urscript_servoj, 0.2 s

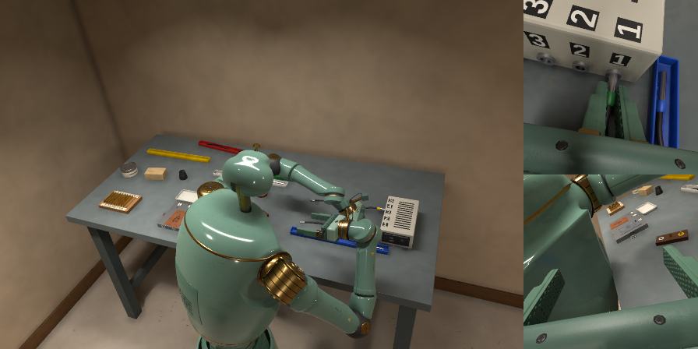R joints 49 21 -17 125 -91 104 -53, 342 -47 201, -51 85 -13, 85 46 -25, 110. L joints 104 16 -99 91 -129 45 23, 620 -85 29, 43 -58 -69, -80 -60 0, 10. Torso joints 184. Base. Camera -282 -935 1196, 38 72 -58, 85 -52 -10
servoj([0.8546, 0.3729, -0.3032, 2.1891, -1.5902, 1.8233, -0.9319]) # right
rq_move(0) # right
servoj([1.8101, 0.2858, -1.7288, 1.5803, -2.2469, 0.7813, 0.4034]) # left
rq_move(231) # left
set_torso([0.184])
set_base([0.000, 0.000, 0.0000])

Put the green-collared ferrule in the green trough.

servoj([0.8542, 0.3731, -0.3027, 2.1900, -1.5901, 1.8232, -0.9317]) # right
servoj([1.8099, 0.2907, -1.7282, 1.5889, -2.2508, 0.7812, 0.4072]) # left
rq_move(254) # left
